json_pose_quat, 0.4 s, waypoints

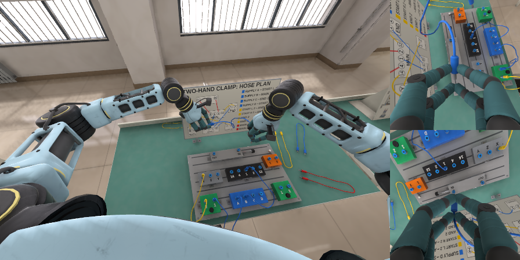R 473 -180 307, 3 2 -100, -3 100 1, 0, tips 19 -4 131, 19 6 133, -19 6 133, -19 -9 133. L 484 35 313, 9 -54 -84, -99 -16 0, 5, tips 19 10 129, 19 -12 131, -19 -5 130, -19 5 130. Base. Camera 127 13 765, 58 11 -81, 18 -98 0
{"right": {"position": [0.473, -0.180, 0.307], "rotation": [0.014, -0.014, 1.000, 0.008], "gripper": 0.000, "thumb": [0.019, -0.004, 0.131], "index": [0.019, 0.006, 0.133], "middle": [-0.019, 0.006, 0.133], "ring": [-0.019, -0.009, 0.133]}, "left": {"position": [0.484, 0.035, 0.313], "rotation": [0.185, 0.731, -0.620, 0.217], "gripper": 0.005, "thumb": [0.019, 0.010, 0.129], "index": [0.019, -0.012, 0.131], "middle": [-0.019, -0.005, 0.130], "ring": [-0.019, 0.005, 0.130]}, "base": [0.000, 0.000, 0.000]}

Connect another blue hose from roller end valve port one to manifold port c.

{"right": {"position": [0.493, -0.315, 0.276], "rotation": [0.095, -0.280, 0.955, 0.029], "thumb": [0.019, 0.012, 0.123], "index": [0.019, -0.020, 0.118], "middle": [-0.019, -0.020, 0.118], "ring": [-0.019, 0.017, 0.119]}, "left": {"position": [0.500, -0.085, 0.292], "rotation": [0.239, 0.750, -0.502, 0.356], "gripper": 0.000, "thumb": [0.019, -0.005, 0.123], "index": [0.019, 0.016, 0.114], "middle": [-0.019, 0.019, 0.114], "ring": [-0.019, -0.018, 0.114]}}
